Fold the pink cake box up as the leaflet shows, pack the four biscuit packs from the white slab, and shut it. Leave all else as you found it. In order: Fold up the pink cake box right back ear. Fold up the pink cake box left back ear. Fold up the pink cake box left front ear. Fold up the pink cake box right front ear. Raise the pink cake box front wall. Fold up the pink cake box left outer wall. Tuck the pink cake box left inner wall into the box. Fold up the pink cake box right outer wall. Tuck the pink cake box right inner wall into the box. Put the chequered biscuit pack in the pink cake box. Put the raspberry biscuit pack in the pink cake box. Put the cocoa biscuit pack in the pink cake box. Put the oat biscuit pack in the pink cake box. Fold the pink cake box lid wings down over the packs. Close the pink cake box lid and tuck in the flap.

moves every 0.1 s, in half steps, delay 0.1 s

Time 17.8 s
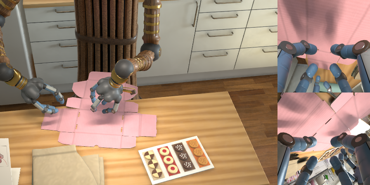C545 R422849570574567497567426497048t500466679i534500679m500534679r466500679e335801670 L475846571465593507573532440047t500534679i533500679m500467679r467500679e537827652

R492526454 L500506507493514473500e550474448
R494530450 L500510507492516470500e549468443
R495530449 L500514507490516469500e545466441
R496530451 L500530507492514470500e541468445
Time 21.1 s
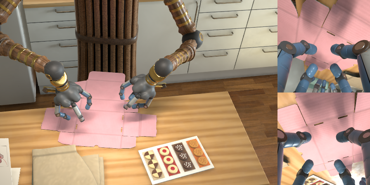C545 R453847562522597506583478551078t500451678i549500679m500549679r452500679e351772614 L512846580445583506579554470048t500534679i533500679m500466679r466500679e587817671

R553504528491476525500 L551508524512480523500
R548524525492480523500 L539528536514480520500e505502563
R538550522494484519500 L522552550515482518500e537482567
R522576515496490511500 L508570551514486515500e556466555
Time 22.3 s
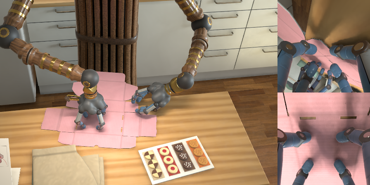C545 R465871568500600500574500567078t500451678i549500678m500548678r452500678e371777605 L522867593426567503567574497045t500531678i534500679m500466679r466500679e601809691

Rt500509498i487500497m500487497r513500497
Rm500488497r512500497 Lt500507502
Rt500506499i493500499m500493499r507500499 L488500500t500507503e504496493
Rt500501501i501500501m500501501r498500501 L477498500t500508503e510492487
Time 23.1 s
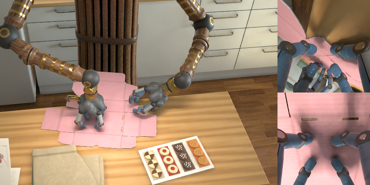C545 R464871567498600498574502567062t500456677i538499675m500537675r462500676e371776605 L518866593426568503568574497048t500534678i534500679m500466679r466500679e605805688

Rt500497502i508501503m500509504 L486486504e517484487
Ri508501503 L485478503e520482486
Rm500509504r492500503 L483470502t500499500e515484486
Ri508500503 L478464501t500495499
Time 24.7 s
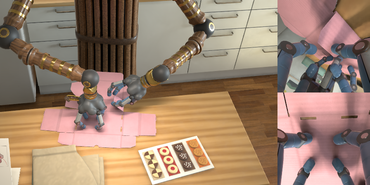C545 R464871567499600498574502567066t500454677i542499676m501540676r458500677e371776605 L489858595424565504565576497052t500538681i534500679m500466679r466500679e601808678

L483530502t500502501
L493518500t500499500
L506482501
Rt500500501i504501502m499505503r497500502 L521438500501500498500
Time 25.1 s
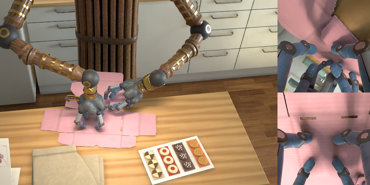C545 R464871567499600498574502567067t500454677i542499676m501540676r458500677e371776605 L487863595423563503563577497049t500535679i534500679m500466679r466500679e600809679

R500490507t500506499i495501500m499497500r506500499 L521416496500504493500t500501500
R500448507t500514496i484501495m499485495r517500494 L507422492497508489500t500498499
R496410500502502497500t500522492i471501488m500472488r529501488 L494448487492514486500t500496498
R488398500504504493500t500519492i474501488m500474488r526501488e467458493 L490474485490520481500
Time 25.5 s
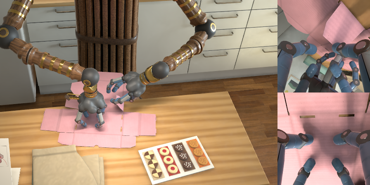C545 R465864568500600499574501567050t500463675i533499674m500533674r467500674e368773604 L491847593427568505568573493051t500537680i534500679m500466679r466500679e605803671

R473422498505510487500t500492505i511500507m500511507r488500507 L489490482490522478500
R457454494507518479500t500490508i515500511m500516511r485500511 L489496480488520477500t500499500
R447478493509522473500 L489498480488520477500
R447486493507524472500t500501502 L490500481488520477500
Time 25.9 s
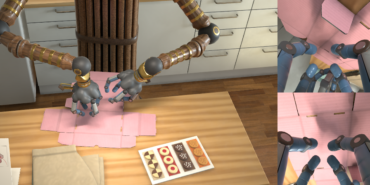C545 R459850566512599502580489559048t500464678i532500677m500532677r468500677e354772612 L489846589441580510576560476048t500534679i534500679m500466679r466500679e605796652

R453492494507522476500t500505499i493500498m500493498r507500498 L492500482489520480500
R474496497505512487500t500502500i500500501m500500501r500500501 L493500492
R493498500i501500501m500501501r499500501 L498500499498502496500
hold
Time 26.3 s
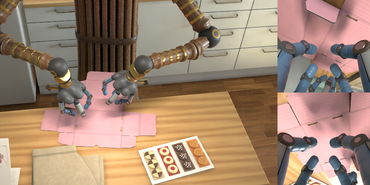C545 R451848565526596504584475548044t500467678i531500678m500531678r469500678e347776620 L488846585452587511580549464048t500534679i534500679m500466679r466500679e604792643

Ri502500500 L503500502500500500500
Rr499500500
hold
R496498502
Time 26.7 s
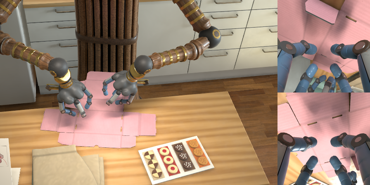C545 R452848565526597504584476548047t500467679i534500679m500533679r467500679e347776620 L489846585452587511580549464048t500534679i534500679m500466679r466500679e604792643

R483496502502506492500 L495498497497506494500
R466496499503512483500 L492498491494512487500
R452494496504518477500 L488500484490516481500
R448492494506522473500 L490502481490520478500
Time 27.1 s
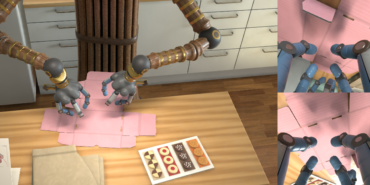C545 R447848565534594504585468543047t500467679i534500679m500533679r467500679e340780629 L488846584458590511580542458048t500534679i534500679m500466679r466500679e601788634

R449492492509522473500 L490500481491520476500
R451494493508522474500 L490500481489520475500
R451494493508522474500 L492502482488522477500
R452496491508522474500e486530561 L493504480488522477500
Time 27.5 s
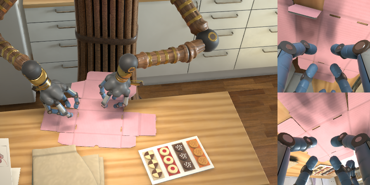C545 R437846563552585502582449526047t500467679i534500679m500533679r467500679e334788645 L486847579476597509578524443048t500534679i534500679m500466679r466500679e595780619

R455502486508522474500e495528550 L492508482488520477500
R460512477509522475500 L492514482488520477500
R471534458511520476500 L493534484490518481500
R484558440514518480500 L496556486493514484500
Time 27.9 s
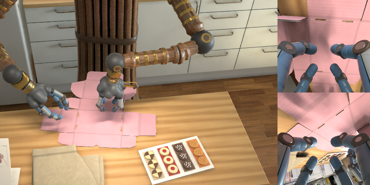C545 R428847558567574497574433509047t500467679i534500679m500533679r467500679e335794653 L485850574494600503571506429048t500534679i534500679m500466679r466500679e586775608

R500576444511514485500 L500576493494508490500
R509582459507510492500e545522466 L501584498
R509564480e530512476 L502572504
R505538496500502500500 L503550506
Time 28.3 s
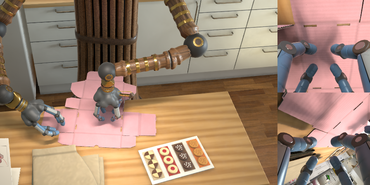C545 R427863546575567497566425497047t500467679i534500679m500533679r466500679e344799647 L485867572501600501567500426048t500534679i534500679m500466679r466500679e580780608

R501516503 L502530504
Rt500499500 L501522505
L502524504
Rt500497501 L502524504
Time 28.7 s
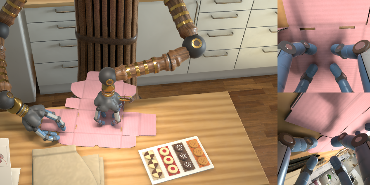C545 R427866547575566496566425497046t500468678i534500679m500533679r466500679e346800647 L485871572500600499567499426048t500534679i533500678m500467678r467500678e580781609

R503502499
Rt500496502 Lm500500501
R503496499t500495502 Lm500499501
R503460499 Lt500497499i496500499m500504499r505500499
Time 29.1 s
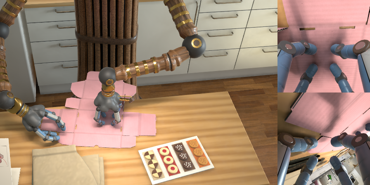C545 R427866546575567496566425496046t500468678i534500679m500533679r466500679e345800647 L485871572500600499567499426048t500534679i534500678m500466678r467500678e580781609

R503418502t500495502e473476498 Lt500495498i493500497m500507497r508500497
R501400514499500502500t500500501e461468503 Li492500497
R501406531498498503500t500502499 Lt500496499m500506498r508501498
R502438561495494504500 Lt500497500i495500499m500504499r505501499
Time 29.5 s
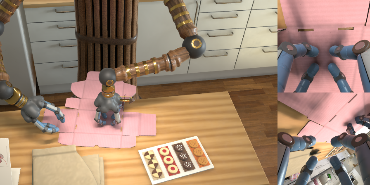C545 R427848549573568496568427497049t500465680i534500679m500533679r466500679e338795650 L485871571501600498567498426037t500529676i527500675m500473675r474499675e580781609

R504472590494490506500e471506559 L499518511t500497500
R505492604494488506500e472508569 Lt500498500i499500499r501500499
R503496608494488506500e476506574 Lt500499501i502500501m500499501r498500501
R503502608494490506500e480506576 Lt500501502i504500502m500497502r496500502
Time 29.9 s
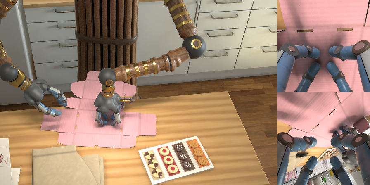C545 R428844570570572497572430506048t500466679i534500679m500533679r466500679e331796666 L485871571502600498567497426033t500528675i524500674m500475674r477500675e580781608

R504510606497492505500 Li504500502m500496502r495500502
R501534595504498498500 Lt500502502i505500502m500495503r495500502
R499560582511506488500 Lt500502502i505500502m500494503r494500502
R504580562514510487500 Lt500503502i505500503m500494503
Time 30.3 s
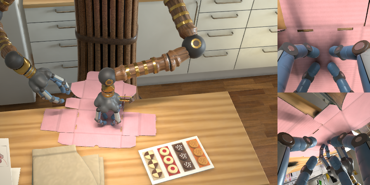C545 R427851591571570497570429505048t500466679i534500679m500533679r466500679e331801686 L485871571502600498567497426035t500529676i526500675m500475675r474500675e580781608

R510588543512508491500 Li505500503m500493503r494500503
R509570521507502495500
R505542507
R501520503
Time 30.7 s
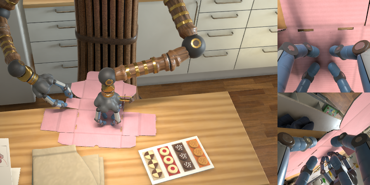C545 R429866596575566498566425499048t500466679i534500679m500533679r466500679e336806693 L485871571501600498567498426037t500530676i526500676m500473675r473500676e580781608

hold
hold
hold
hold
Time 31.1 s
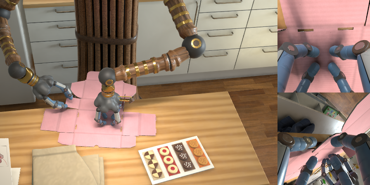C545 R429867597574567499567426499048t500466679i534500679m500533679r466500679e336806692 L485871571501600498567498426037t500530676i526500676m500473675r473500676e580781608

R512498500500502500500
R521496500 Li505500502
R522496501
R521496500
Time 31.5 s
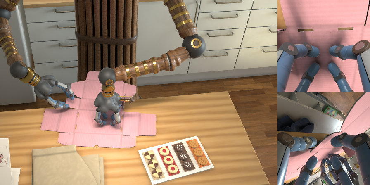C545 R432866597574567498567426498048t500465679i534500679m500533679r466500679e336806692 L485871571501600498567498426037t500530676i526500676m500473675r473500676e580781608

R514494499t500501500
R507488500
R507478500 Lm500495503r496500502
R508472498t500503499
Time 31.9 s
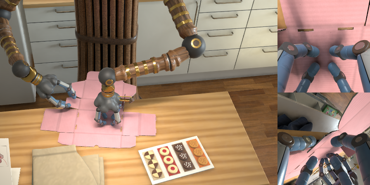C545 R434864597574567498567426498049t500465679i534500679m500533679r466500679e336806691 L485871571501600498567498426037t500530676i527500676m500473675r473500676e580781608

R512468500
R518464501 Lm500495502
R527466502
R534470501
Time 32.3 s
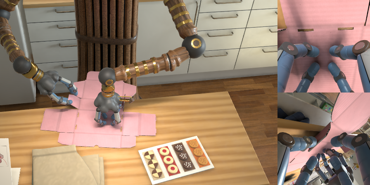C545 R437857596574567498567426498048t500466679i534500679m500533679r466500679e336806689 L485871571501600498567498426037t500530676i527500676m500473675r473500676e580781608

R539478500 Li504500502
R546484501t500502500 Lt500501502
R550490501t500502500 Lr497500502
R555496501
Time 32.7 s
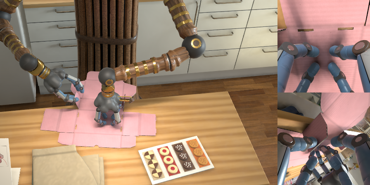C545 R447853596574567498567426498047t500467679i534500679m500533679r466500679e338808685 L485871571501600498567497426037t500530677i527500676m500473675r473500676e580781608

R556504500 Lr496500502
R556512500 Lt500503502
R548522500499500495500t500500499 Li505500502m500495503r495500502
R541532501498500492500
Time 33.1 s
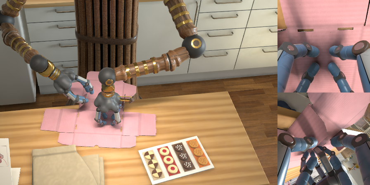C545 R458856596575566498566425498046t500468679i534500679m500533679r466500679e344812681 L485871571501600498567497426037t500529677i527500676m500473675r473500676e580781608

R530538501500500493500t500499500 Lm500494503
R522536501500500496500
R513528501t500498501 Lt500503502i505500503r495500503
R503510502
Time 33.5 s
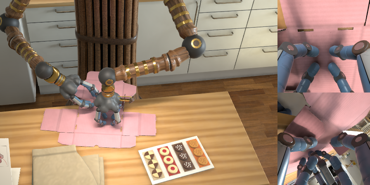C545 R463863596578563498563422498047t500467678i534500679m500533679r466500679e348814682 L485871571501600498567498426037t500530677i528500676m500473676r473500676e580781608

R487464502
R473424498498500503500 Lr494500502
R468412488e476480482
R469420473498498503500e484482468
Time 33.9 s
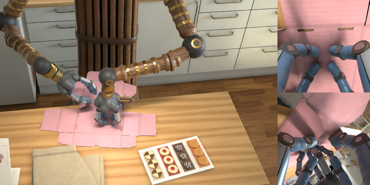C545 R458851595576565498564424499048t500466679i534500679m500533679r466500679e344811681 L485871571501600498567498426038t500530677i527500676m500473676r472500676e580781608

R457452450497496505500e485478454 Lt500503502
R440482431496494507500e482474446
R434496423495494509500
R432498422493494508500
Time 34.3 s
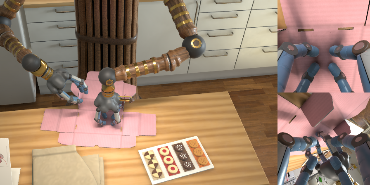C545 R446844581573569499569427504048t500466679i534500679m500533679r466500679e340805670 L485871571501600498567498426038t500530677i527500676m500472676r472500676e580781608

R433496425493494508500
R434498426493496508500
R438506423496498507500
R446516421e500472444
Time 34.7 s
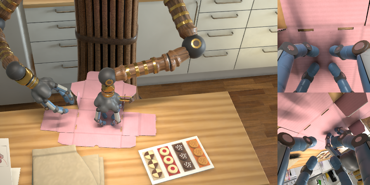C545 R431845564569572499572431509048t500466679i534500679m500533679r466500679e337799658 L485871571501600498567498426038t500530677i527500676m500473676r472500676e580781608

R465538420502506497500e516488447
R484560427508512491500e536506454
R501578443510514490500e545518461
R508584461507510492500e545522470
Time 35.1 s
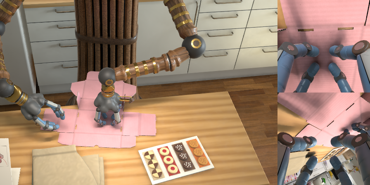C545 R427857548573568499568427501048t500466679i534500679m500533679r466500679e343798647 L485871571501600498567498426038t500530677i527500676m500472676r472500676e580781608

R508566482502506497500e534518485
R505540496500504500500e519512495
R501518503
R502506504
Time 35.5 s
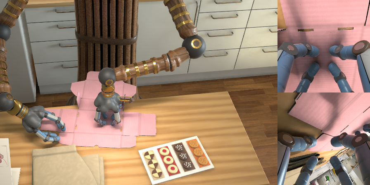C545 R427866545575566498566425498046t500468678i534500679m500533679r466500679e348801646 L485871571501600498567498426038t500530677i527500676m500472676r471500676e580781608

hold
hold
R513500501
R525498501t500496502
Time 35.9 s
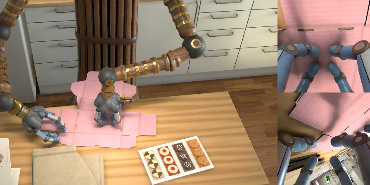C545 R428866545574567498567426498046t500468678i534500679m500533679r466500679e348801646 L485871571501600498567498426038t500530677i527500676m500472676r471500676e580781608

R527500502
R520500502t500496502
R515496502
R515490502
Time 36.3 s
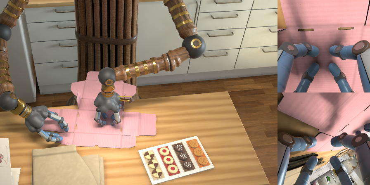C545 R431866545574568498568426498049t500465679i534500679m500533679r466500679e348801645 L485871571502600498567498426038t500530677i527501676m500472676r471501676e580781608

R515482502
R517476503t500502499
R520468502t500506498e497492494
R527464502t500508497e496490491
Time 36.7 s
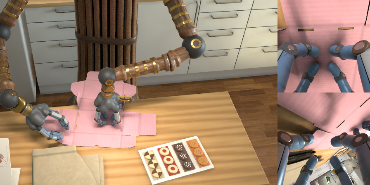C545 R432861545573568498568427498055t500459681i534500679m500533679r466500679e347800644 L485871571502600498567498426038t500530677i527501676m500472676r471501676e580781608

R537466503t500510497
R546470504t500510497
R555480504t500508498
R560492504
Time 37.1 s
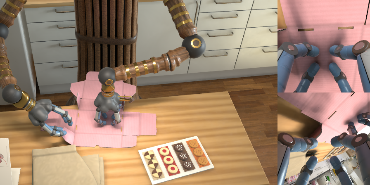C545 R439853544573568498568427499039t500475675i534500679m500533679r466500679e347798642 L485871571502600498567498426038t500530677i527501676m500472676r471501676e580781609

R563500504t500495503
R563504504t500489506e524506482
R561510503t500485508e524504482
R555520501t500482509
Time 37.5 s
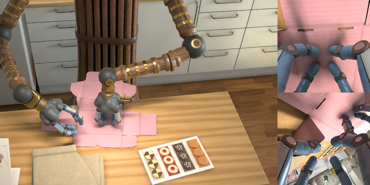C545 R452853544574567498567426499034t500480673i534500679m500533679r466500679e352799638 L485871571501600498567498426038t500530677i527500676m500472676r471501676e580781609

R547530502500500496500t500479509
R541534501501500491500
R533536503498502492500
R522536501499502495500t500498500
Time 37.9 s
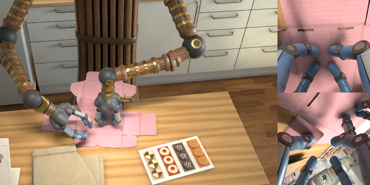C545 R460860544577564498564423498054t500460682i534500679m500533679r466500679e358803638 L485871571501600498567498426038t500530677i527500676m500472676r471501676e580781608

R512528502t500501499
R503510502t500501499
R490470501499500502500e482486495
R477428503500500504500t500495501i503500500m500503500r497500500e464470491 L498514508
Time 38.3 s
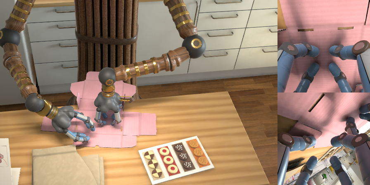C545 R461861544577563498563423498051t500463680i534500679m500533679r466500679e359803638 L485871571501600498567498426038t500530677i527500676m500472676r471501676e580781608

R480412507498496508500t500490500i508500500m500509500r491500500e462464485 L498476508
R496426516497490510500t500489499i514500500m500514500r486500500e473462475 L498434508502500504500
R506454522494484515500m500513500r488500500 L506404501503498506500t500502500i503500500r498500501
R507478527493480521500i508500500m500508500r492500500 L515404497504494509500t500501500i502500500m500499501e532460496
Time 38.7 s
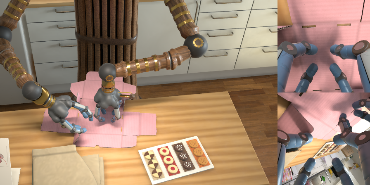C545 R459846547572570500570429505074t500452679i545500679m500545679r455500679e351796634 L485859572499600500568500426046t500533679i532500679m500467678r467500678e583777608

R510492531492478523500 L531432490507486516500e545480519
R508498530491478525500 L542462483510480522500
R509500528491478525500 L547484483511476525500
R508502530491478525500 L549490482510476527500
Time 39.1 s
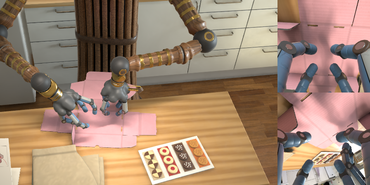C545 R460846553557582506579443522078t500451679i548500679m500549679r451500679e350788627 L492849569484599505576515437047t500533679i533500679m500466679r467500679e595776616

R508500530491478525500 L549492482510476527500
R507500532493478524500 L547492483508476526500
R506500529493480524500 L547494483508478526500
R508502530491480525500 L547494483508478526500
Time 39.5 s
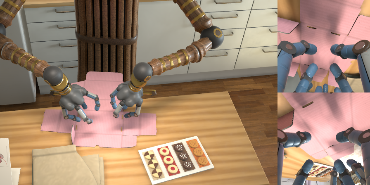C545 R461846559540591508583460538078t500451679i549500679m500549679r451500679e351781620 L502847565464593507581535452047t500533679i533500679m500466679r467500679e604782631

R508502530491478525500 L547494483511476525500
R507502532491478525500 L546494485511476525500
R507502532492480523500e526464459 L547494483508478526500e512524548
R507504532492480523500 L545496482508478526500
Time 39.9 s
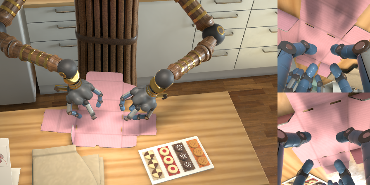C545 R462847566522597506582479554078t500451679i549500679m500549679r451500679e355774612 L512846560446584506579553470047t500533679i533500679m500466679r467500679e608788644

R506506529491478525500 L542502475509476524500
R505514531491478525500 L537514468512476523500
R505536528493482521500 L523536451513480521500
R504560521496486516500 L508558438513484517500
